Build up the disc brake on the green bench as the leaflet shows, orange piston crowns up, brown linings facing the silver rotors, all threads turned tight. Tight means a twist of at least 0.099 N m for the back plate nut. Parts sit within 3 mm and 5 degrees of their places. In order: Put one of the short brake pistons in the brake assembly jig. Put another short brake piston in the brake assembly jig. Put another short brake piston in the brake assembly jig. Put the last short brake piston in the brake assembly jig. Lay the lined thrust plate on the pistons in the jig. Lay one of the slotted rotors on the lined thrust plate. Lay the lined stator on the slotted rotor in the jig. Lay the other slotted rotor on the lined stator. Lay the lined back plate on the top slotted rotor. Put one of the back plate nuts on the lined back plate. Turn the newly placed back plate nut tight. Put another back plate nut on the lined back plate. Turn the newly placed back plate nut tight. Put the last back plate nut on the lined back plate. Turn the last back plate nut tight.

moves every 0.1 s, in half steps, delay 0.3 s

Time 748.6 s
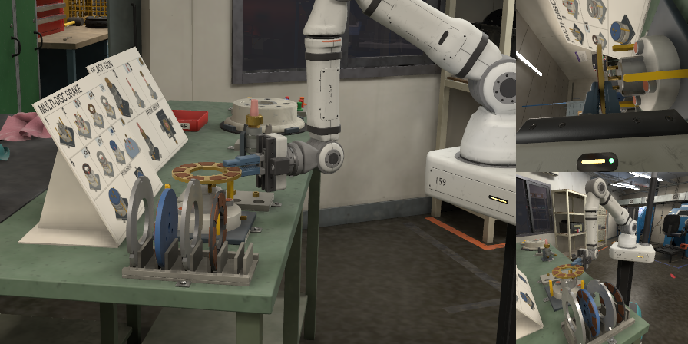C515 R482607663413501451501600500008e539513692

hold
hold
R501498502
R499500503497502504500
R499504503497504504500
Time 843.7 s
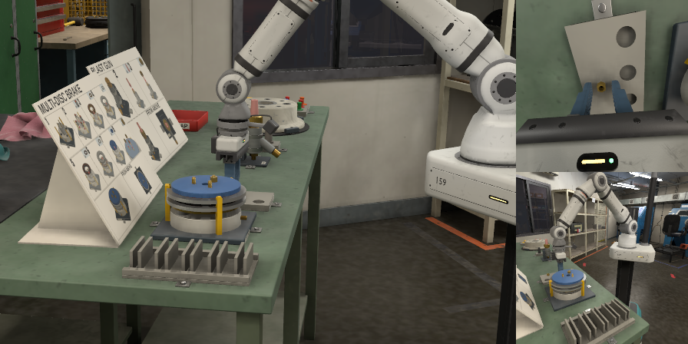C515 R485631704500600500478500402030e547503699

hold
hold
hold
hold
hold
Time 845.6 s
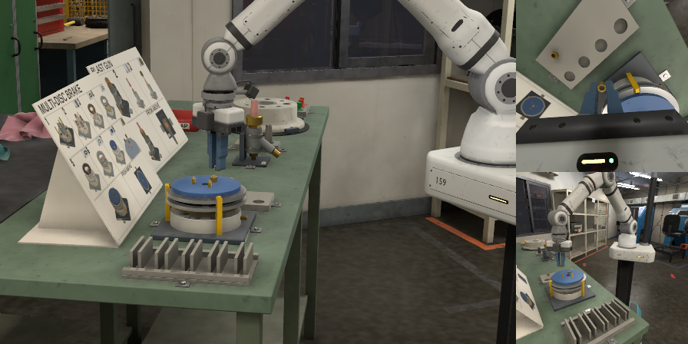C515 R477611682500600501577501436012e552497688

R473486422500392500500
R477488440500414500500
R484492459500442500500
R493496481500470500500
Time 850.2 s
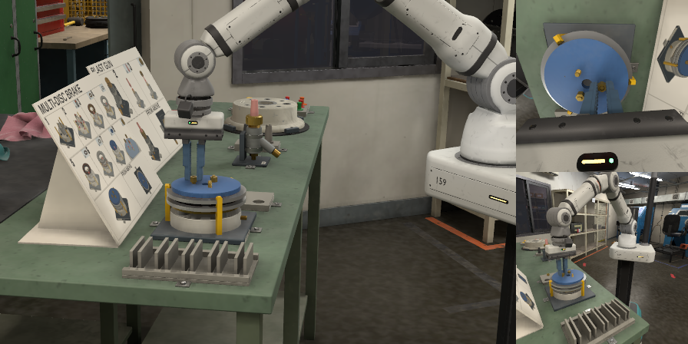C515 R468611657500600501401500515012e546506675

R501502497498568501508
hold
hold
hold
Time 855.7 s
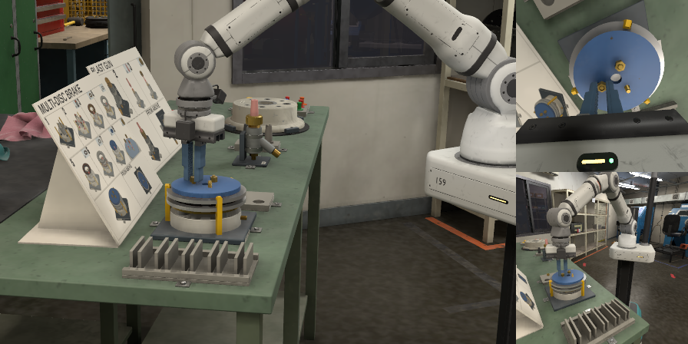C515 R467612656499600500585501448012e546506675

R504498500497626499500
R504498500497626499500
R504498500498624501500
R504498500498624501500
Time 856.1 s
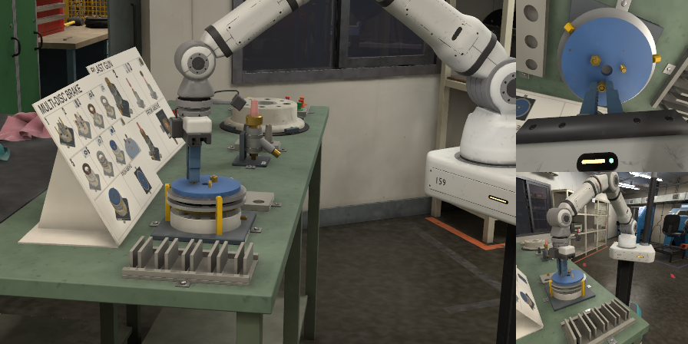C515 R467612657499600501514501401012e546506675

R504498500497626499500
R504500498497626499500
R504500498498626501500
R504500498498624501500
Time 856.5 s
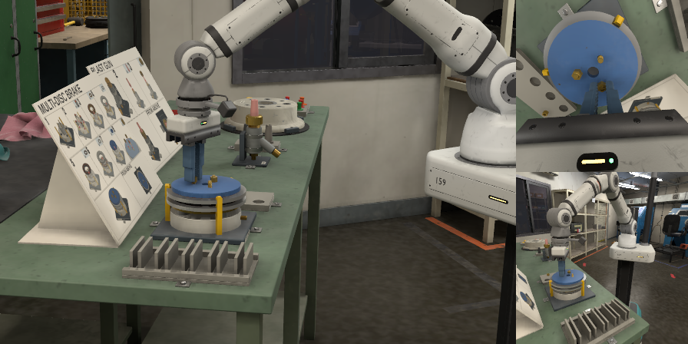C515 R467612657499600501433500426012e546506675

R504500498496624502500
R504500498496626502500
R503500496498626501500
R501500497498620501500
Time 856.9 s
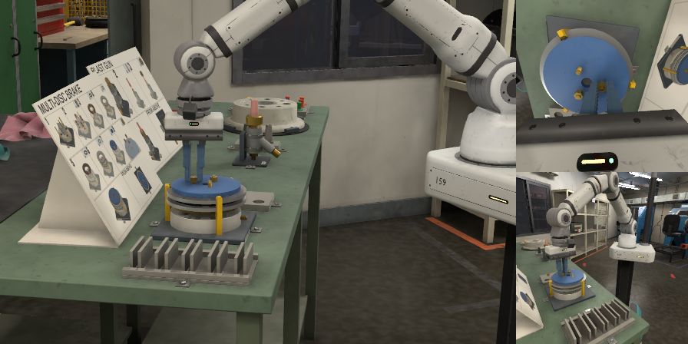C515 R467612657500600501400500505012e546506675

R501500497498606501510
R501498497498568501508
hold
hold
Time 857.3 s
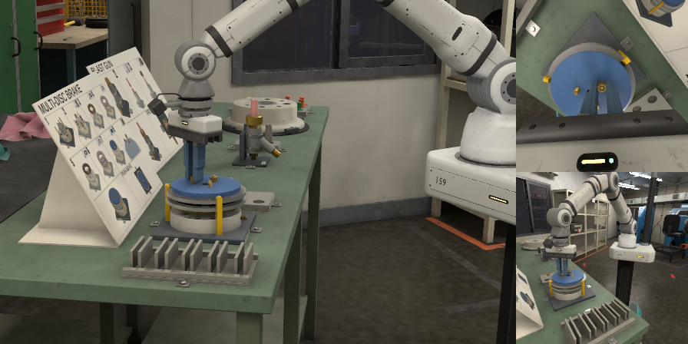C515 R468612657500600501438499579012e546506675

R501500502
hold
hold
hold
hold
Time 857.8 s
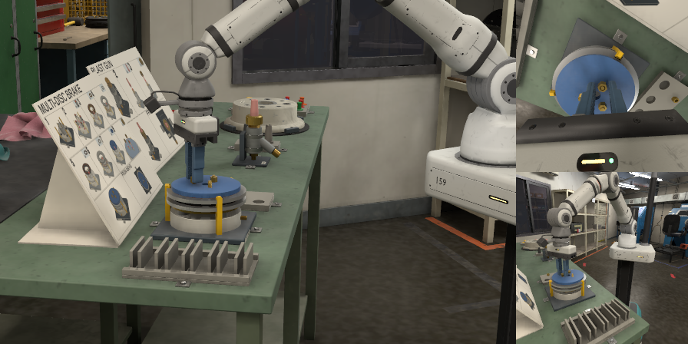C515 R468612657500600500455500590020e546506675

hold
R500500500500452500500
R500500500502402499500
R500500500502376499500
R500500500502376499500
R500500500502376499500
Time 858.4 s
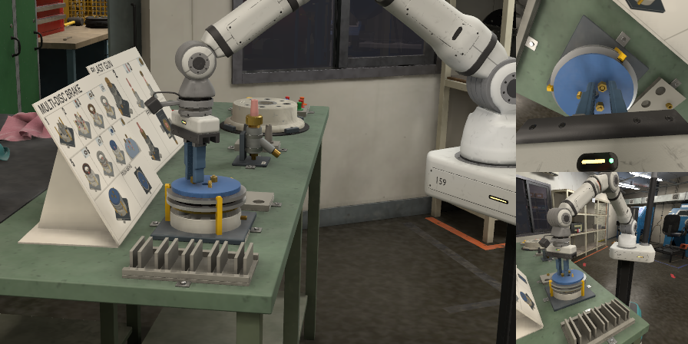C515 R468612657500600500437500578020e546506675

R500498500502374499500
R500498500500374500500
R500500500500374500500
R500500500502376499500
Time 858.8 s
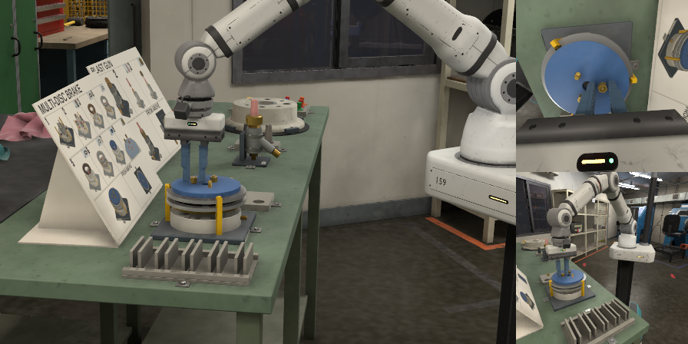C515 R468612657500600501400500502020e546506675

R500500500502376499500
R500500500502376499500
R500500500502374499500
R500498500502374499500
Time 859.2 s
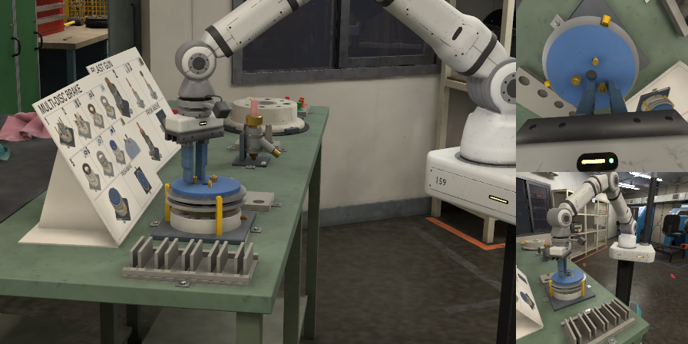C515 R468612656499600500435500424020e546506675

R500498500502374499500
R500500500502376499500
R502500499502376499500
R502500499502374499500
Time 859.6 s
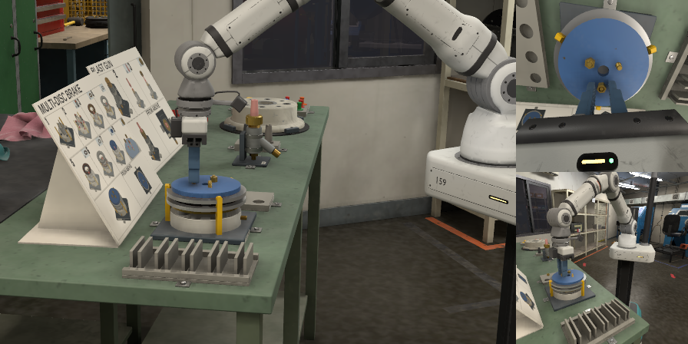C515 R468612656500600500518500402020e546506675

R502500499502374499500
R501500502502376499500
R500500500502376499500
R500498500500374500500
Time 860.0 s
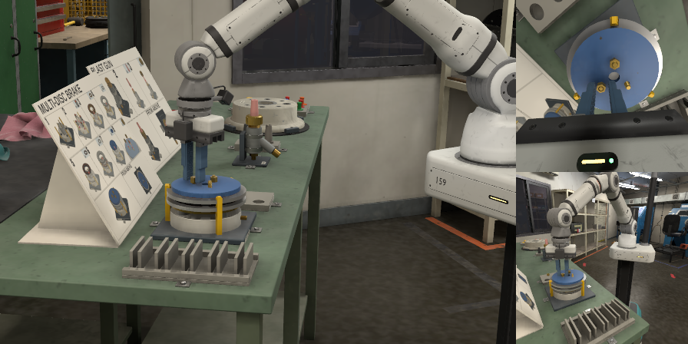C515 R468612656500600501587500451020e546506675

R500498500500376500500
R501500502502382499500
R501500502502394499480
R502500499500432500500
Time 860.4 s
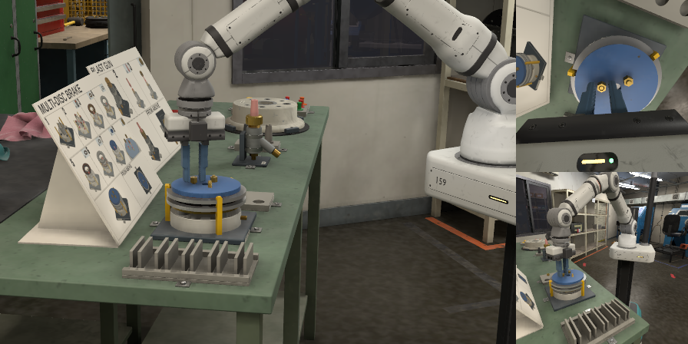C515 R468612656500600500593500536020e546506675

R500498500500472500500
hold
hold
hold
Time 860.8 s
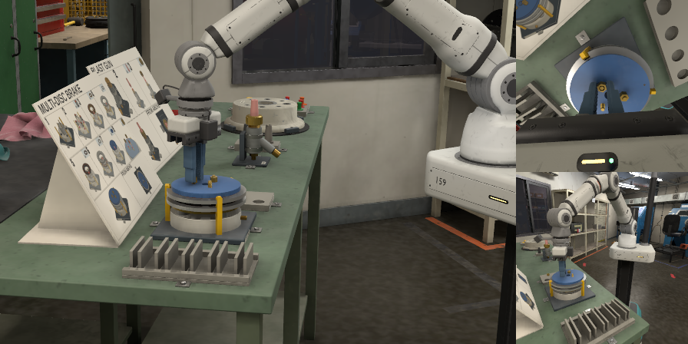C515 R468612656500600500556500583012e546506675

R500498500498550501500
R500500500498598501500
R500500500498622501500
R501500502498624501500
R501500502498626501500
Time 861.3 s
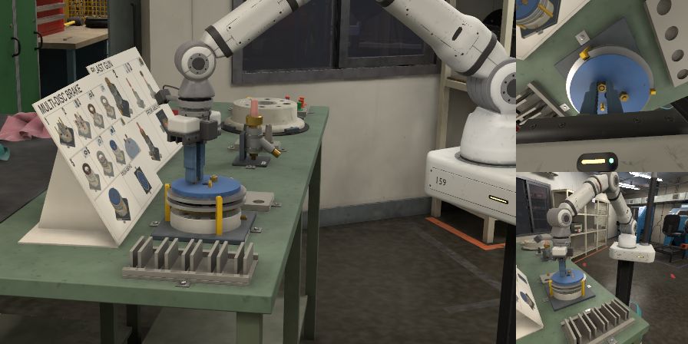C515 R468612656500600500564500577012e546506675

R501500502498626501500
R503500501498624501500
R503500501498624501500
R503500501498626501500
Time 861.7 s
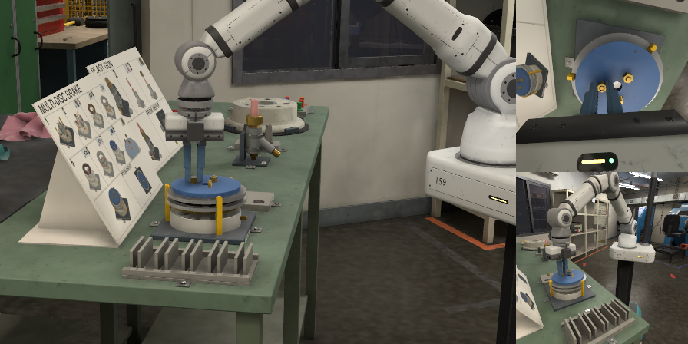C515 R467612656499600500600501500012e546506675

R503500501497626499500
R503500501497626499500
R504500500497624499500
R504500500497624499500
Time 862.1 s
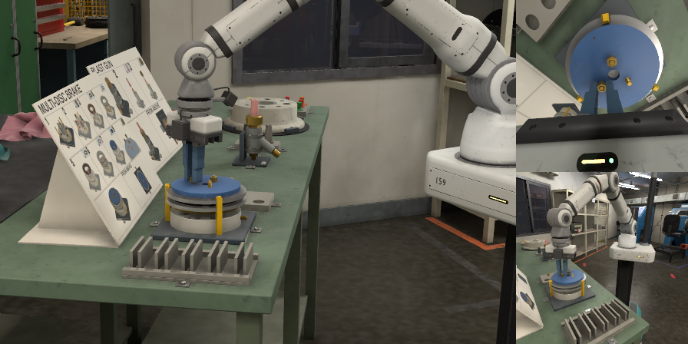C515 R467612656499600501564501423012e546506675

R504500500498626501500
R504500500498626501500
R504500500497626499500
R504500498497624499500
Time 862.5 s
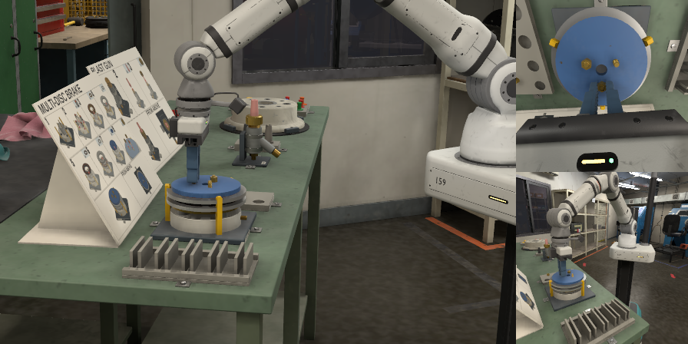C515 R467612657499600500482500402012e546506675

R504500498498624501500
R504500498498624501500
R504500498496626502500
R504500498496626502500
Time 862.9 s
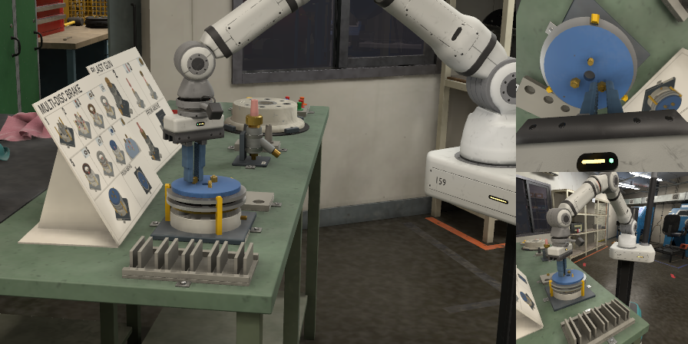C515 R467612657500600501412500452012e546506675

R503500496498624501500
R501500497498618501500
R501500497498606501510
R501500497498568501508
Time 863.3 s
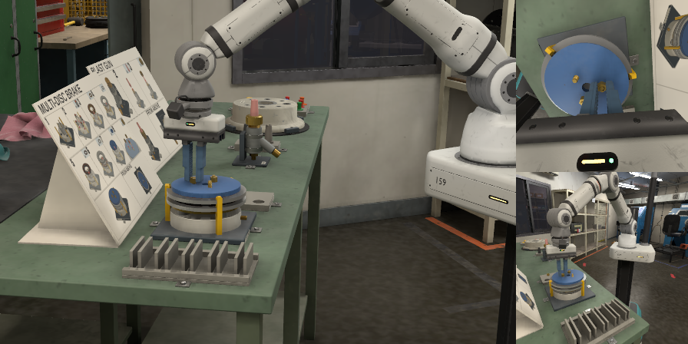C515 R468612657500600501407499537012e546506675

R502500499498528501500
hold
R500498500
hold
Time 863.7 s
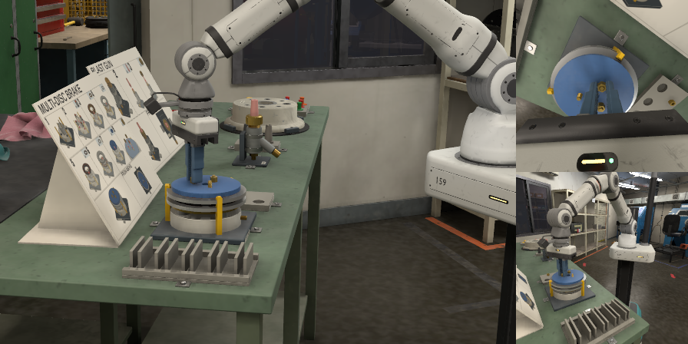C515 R468612657500600501453499589014e546506675

hold
hold
R501500502502452499500
R501500502502402499500
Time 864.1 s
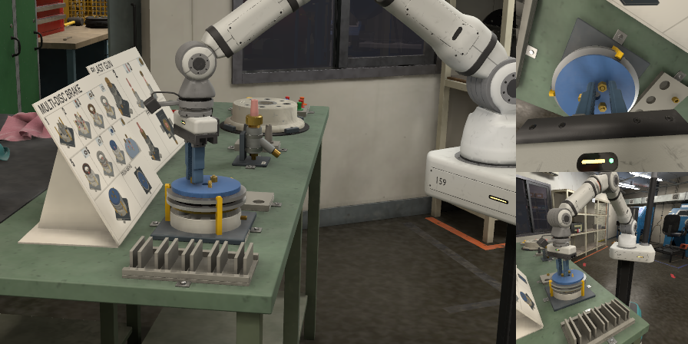C515 R468612656500600500455500590020e546506675

R500500500502376499500
R500500500502376499500
R500500500502376499500
R500500500502374499500
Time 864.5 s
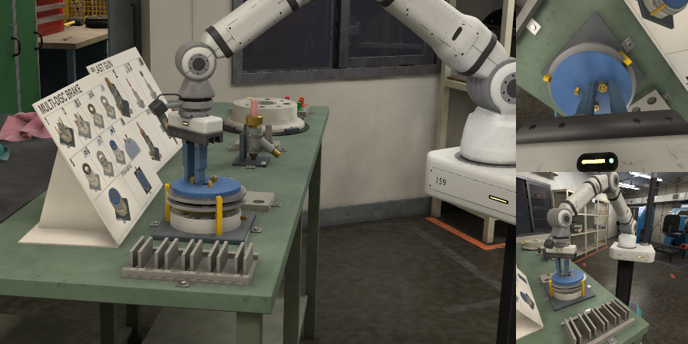C515 R468612657500600501422499563020e546506675

R500498500500374500500
R500498500500374500500
R500498500502376499500
R500500500502376499500
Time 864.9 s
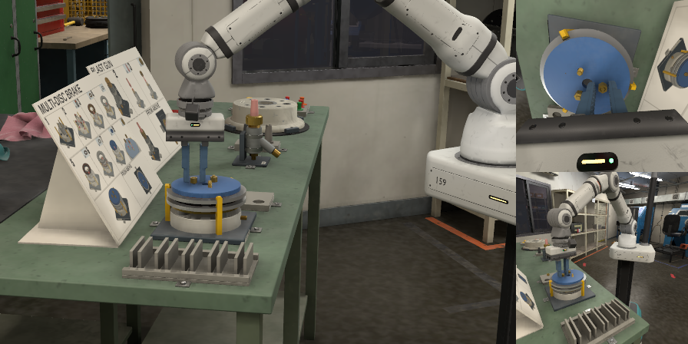C515 R468612657499600501402500480020e546506675

R500500500502374499500
R500500500502374499500
R500500500502376499500
R499500498502376499500
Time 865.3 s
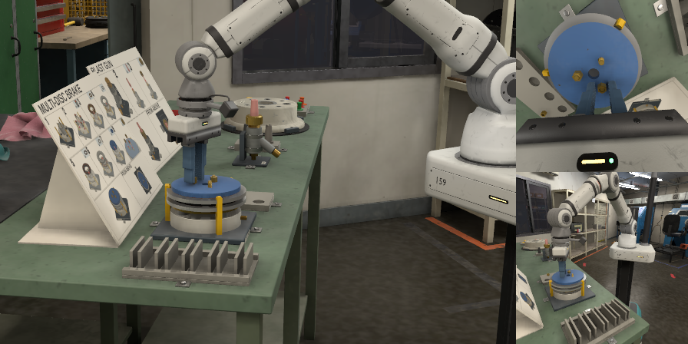C515 R468612656499600500453500412020e546506675

R500500500502374499500
R500500500502374499500
R503500501502374499500
R502498499502376499500
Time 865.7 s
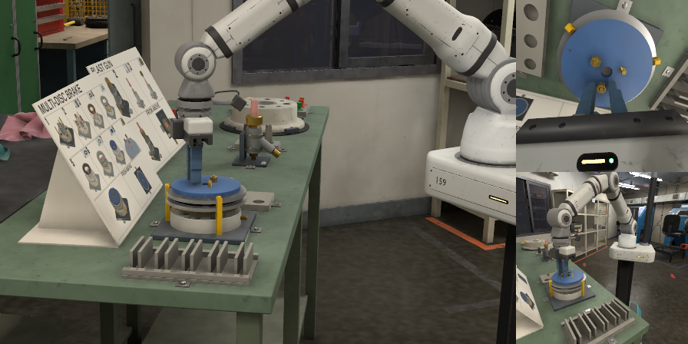C515 R467612656500600500538500408020e546506675

R502498499502376499500
R500498500502376499500
R501500502502374499500
R501500502500376500500
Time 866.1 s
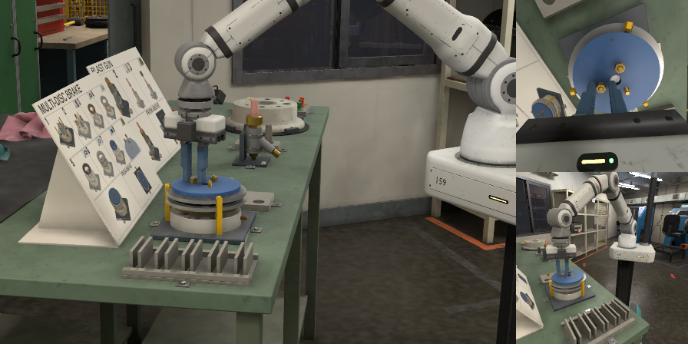C515 R468612656500600500596500471020e546506675

R501500502500380500500
R500500500500394500480
R500500500502432499500
R500500500500472500500
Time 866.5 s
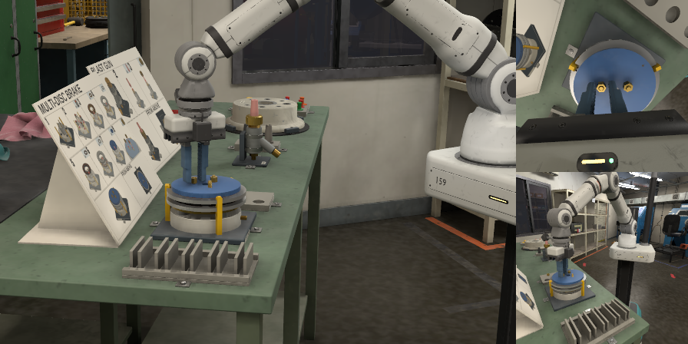C515 R468612656500600500584500555020e546506675

hold
hold
hold
hold
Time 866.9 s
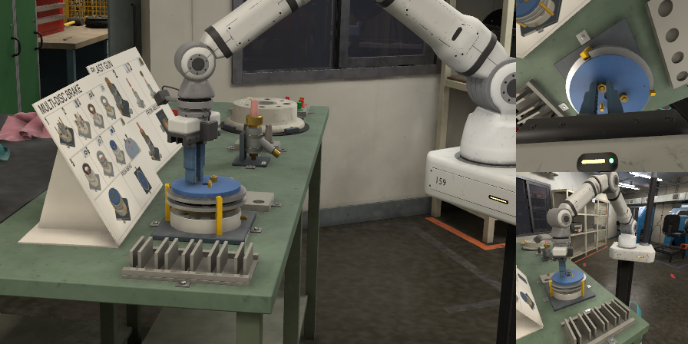C515 R468612656500600500555500584012e546506675

hold
R500500500500550500500
R500500500500598500500
R500500500498624501500
R501500502498624501500
R501500502498626501500
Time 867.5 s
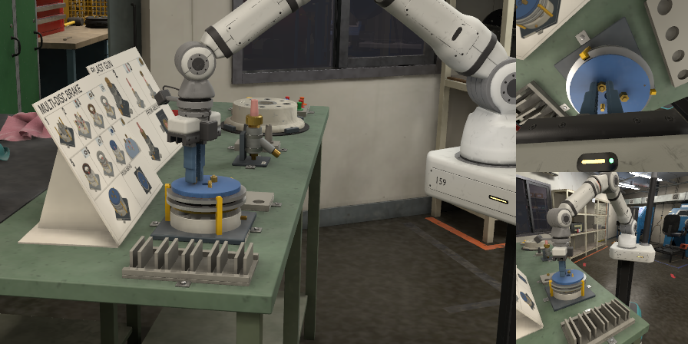C515 R468612656500600500564500577012e546506675

R503500501500626500500
R503500501500626500500
R503500501498624501500
R503500501498624501500
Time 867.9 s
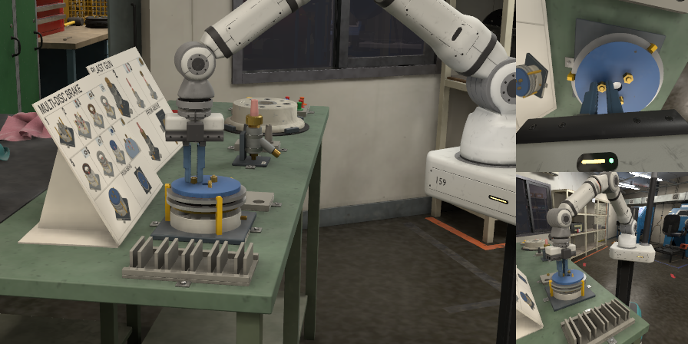C515 R467612656500600500600500500012e546506675

R503500501498626501500
R503500501497626499500
R504500500497624499500
R504500500498624501500
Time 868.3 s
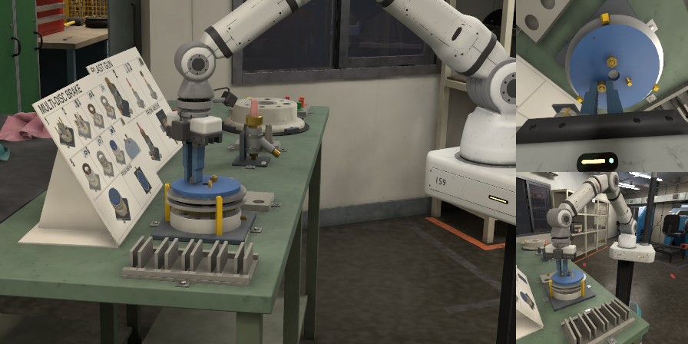C515 R467612656499600500564501423012e546506675

R504500500498626501500
R504500500497626499500
R504500498497626499500
R504500498497624499500
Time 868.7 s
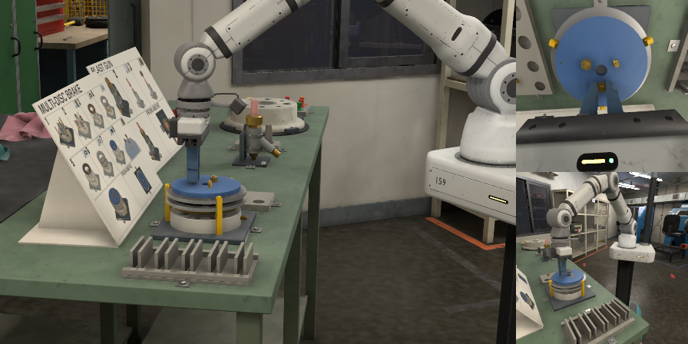C515 R467612657499600501481500402012e546506675

R504500498498624501500
R504500498498626501500
R504500498496626502500
R504500498496626502500
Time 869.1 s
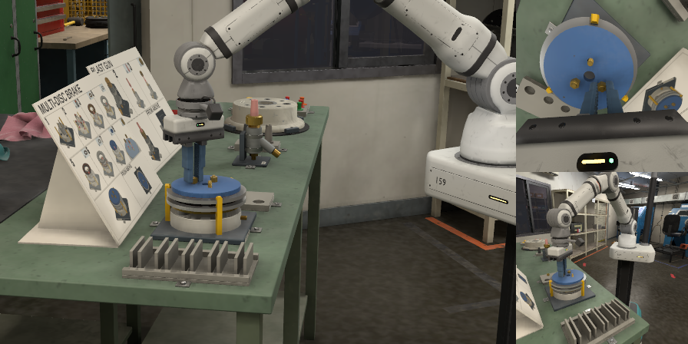C515 R467612657500600501412500452012e546507675

R504500498498624501500
R502500499498618501500
R502500499498606501510
R502500499498568501508
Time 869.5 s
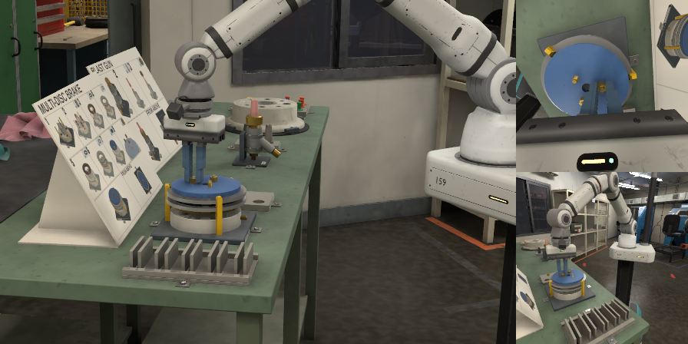C515 R468612657499600500407499538012e546506675

R502500499500528500500
hold
hold
hold
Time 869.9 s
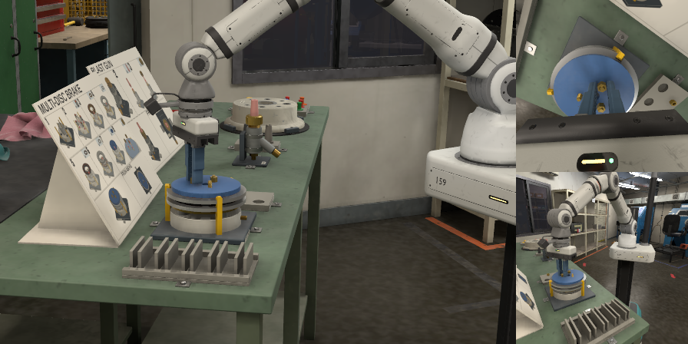C515 R468612657500600500454499589020e546506675

hold
hold
R500498500500450500500
R500498500500402500500
R500500500502378499500
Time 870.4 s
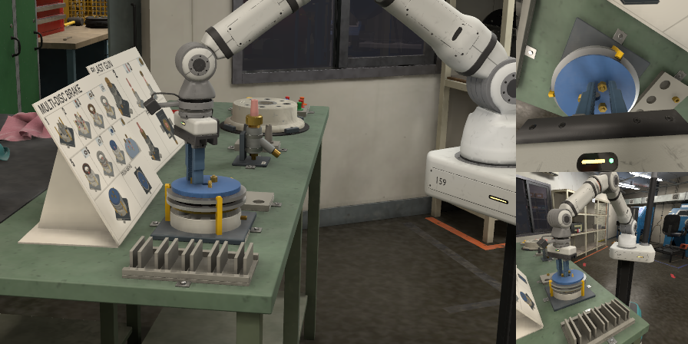C515 R468612657500600501456499590020e546506675

R500500500502376499500
R500500500502374499500
R498498501502374499500
R498500501502374499500
